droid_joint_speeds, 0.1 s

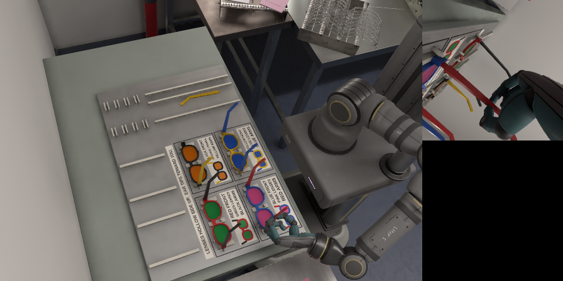R joints -110 70 -55 102 -31 71 42, 357 187 121, 10 -99 -3, 99 10 5, 0, tips 15 29 90, 16 45 92, 6 37 56. Torso joints 569. Base. Camera 715 460 1088, -25 -46 -85, -93 35 9

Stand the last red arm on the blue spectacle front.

[0.01, 0.03, 0.03, -0.01, 0.02, -0.01, 0.03, 0.99, 0.000, 0.000, 0.000, 0.000, 0.000, 0.000, 0.000, 0.000, 0.000, 0.000, 0.000, 0.000, 0.00]
